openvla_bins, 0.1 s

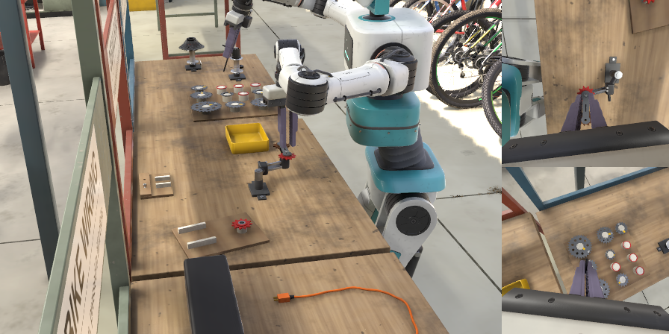R -84 -408 2263, -29 80 53, 38 -41 83, 4. L 103 -70 1760, 3 91 42, -95 15 -27, 17. Base. Camera 799, -2 -91 -42

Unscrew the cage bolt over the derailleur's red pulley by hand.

128 128 128 128 128 128 1 128 128 128 128 128 128 33 128 128 128
